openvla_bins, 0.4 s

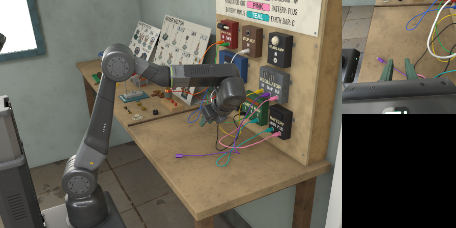R 131 30 1321, -30 44 85, 86 -26 44, 26. Base. Camera 1541, -6 -91 -42

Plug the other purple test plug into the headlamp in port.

84 181 150 131 51 100 61 128 128 128
